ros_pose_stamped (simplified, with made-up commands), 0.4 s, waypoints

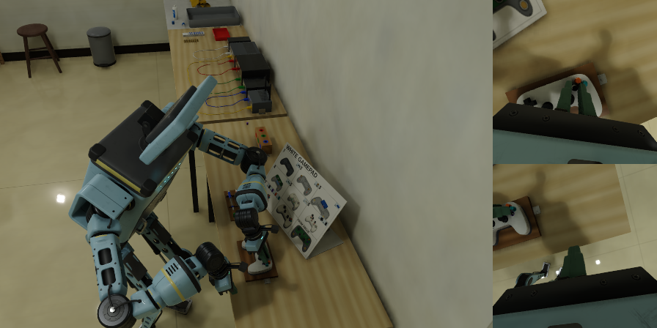R 512 -215 124, 31 17 -93, 49 -87 0, 0. L 551 9 52, 41 0 -91, 3 -100 1, 13. Base. Camera 834 -958 1364, -28 72 -64, 93 38 2
right_pose: {position: {x: 0.5121, y: -0.2150, z: 0.1235}, orientation: {x: -0.951, y: -0.249, z: -0.175, w: 0.045}}
right_gripper: {position: 0.0000}
left_pose: {position: {x: 0.5507, y: 0.0087, z: 0.0525}, orientation: {x: 0.978, y: 0.015, z: 0.207, w: 0.004}}
left_gripper: {position: 0.0133}
base: {forward: 0.0000, left: 0.0000, turn_left: 0.000}

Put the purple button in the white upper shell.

right_pose: {position: {x: 0.5123, y: -0.2149, z: 0.1234}, orientation: {x: -0.951, y: -0.249, z: -0.175, w: 0.045}}
left_pose: {position: {x: 0.5507, y: 0.0088, z: 0.0563}, orientation: {x: 0.978, y: 0.015, z: 0.207, w: 0.004}}
left_gripper: {position: 0.0231}
base: {forward: 0.0002, left: -0.0001, turn_left: 0.000}
